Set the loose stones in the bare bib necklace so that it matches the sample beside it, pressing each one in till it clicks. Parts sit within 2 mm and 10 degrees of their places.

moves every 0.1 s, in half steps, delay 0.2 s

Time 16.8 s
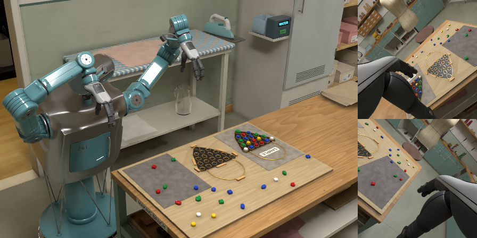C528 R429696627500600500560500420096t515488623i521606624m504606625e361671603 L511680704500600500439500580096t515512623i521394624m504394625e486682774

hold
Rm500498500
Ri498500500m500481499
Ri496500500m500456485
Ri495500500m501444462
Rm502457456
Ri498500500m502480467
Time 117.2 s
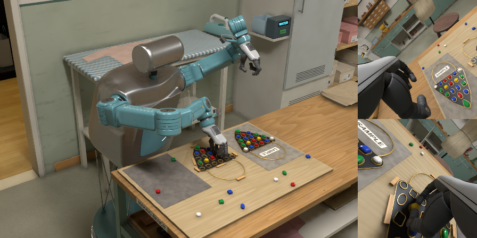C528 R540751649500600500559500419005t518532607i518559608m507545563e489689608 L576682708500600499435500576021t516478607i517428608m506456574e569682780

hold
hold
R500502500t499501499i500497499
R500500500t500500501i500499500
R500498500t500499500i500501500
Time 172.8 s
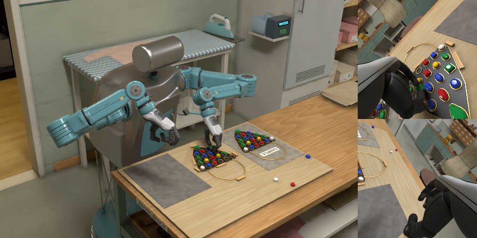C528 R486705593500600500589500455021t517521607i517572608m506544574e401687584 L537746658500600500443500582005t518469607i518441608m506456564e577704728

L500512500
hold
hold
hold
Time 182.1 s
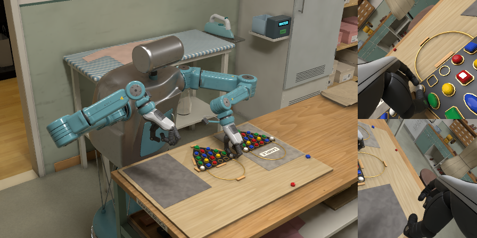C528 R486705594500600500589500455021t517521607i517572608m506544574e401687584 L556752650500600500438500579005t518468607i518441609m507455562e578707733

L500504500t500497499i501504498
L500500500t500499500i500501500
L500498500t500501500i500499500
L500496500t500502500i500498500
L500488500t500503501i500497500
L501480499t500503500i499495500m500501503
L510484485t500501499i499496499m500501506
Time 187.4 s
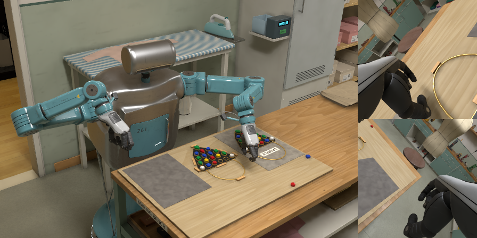C528 R449704586500600500573500431021t517521607i517572608m506544574e364687602 L571740629499600500467500595022t517479607i517428608m507456574e585703722

L616500539500504500500
L617502537
L615502536498504499500
L614504538499504497500e500498504
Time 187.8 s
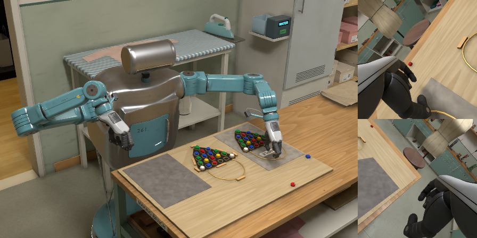C528 R449705586500600500573500431021t517521607i517572608m506544574e364687602 L596741638499600500470500595022t517479607i517428608m507456574e585704732

L614508538501504498500e500494493
L607514534e501500478
L594522529501502498500
L572528523499504497500
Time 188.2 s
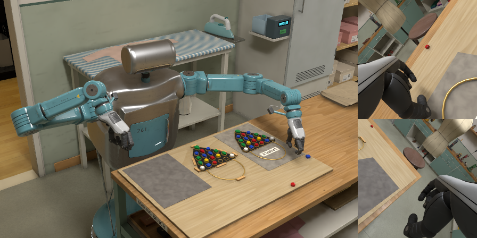C528 R449705586500600500573500431021t517521607i517572608m506544574e364687602 L620741646499600500472500596022t517479607i517428608m507456574e585704733

L548530516
L525520510
L510510503
hold
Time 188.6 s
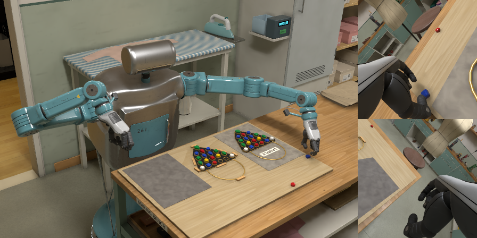C528 R449705586500600500573500431021t517521607i517572608m506544574e364687602 L636747650500600499475501597022t517479607i517428608m507456574e585706727

hold
hold
hold
hold
L502498501
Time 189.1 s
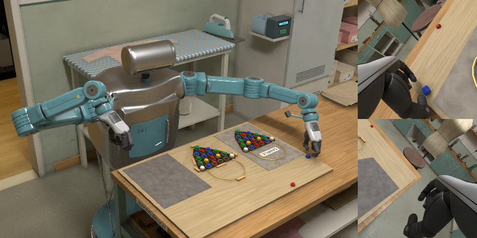C528 R449705586500600500573500431021t517521607i517572608m506544574e364687602 L637748651500600500474500597022t517479607i517428608m507456574e585706727

hold
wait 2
L497514498t500497500i501505500
L492526498
L493526500502502501500i500505500
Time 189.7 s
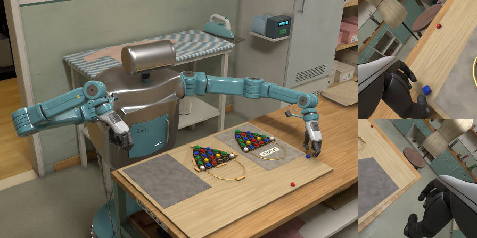C528 R449705586500600500573500431021t517521607i517572608m506544574e364687602 L638748651500600500474500597022t517479607i517428608m507456574e585706726

L497518501t501497500i501505500
Lt501497500i501505500
L500504500t501497500i501505500
Lt500497500i500505500
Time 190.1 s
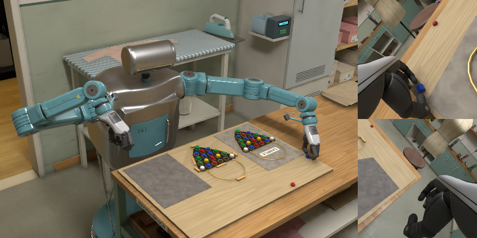C528 R449705586500600500573500431021t517521607i517572608m506544574e364687602 L636752651500600500475500597016t517476607i517434608m507456574e585708727

Lt500497500i500505500
Lt500496500i500505500
Lt500496500i500505500
Li500501500
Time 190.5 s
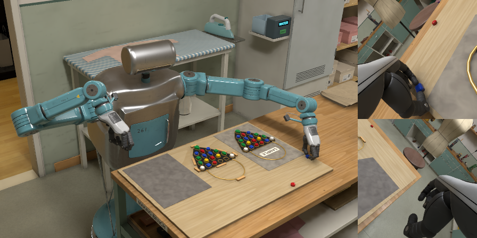C528 R449705586500600500573500431021t517521607i517572608m506544574e364687602 L636753651500600500475500597008t517472607i518440608m507456574e585708727

Lt500499498i500502498
Lt501497498i501504497m500500497
Lt501497498i501505497
L498498499m500500497
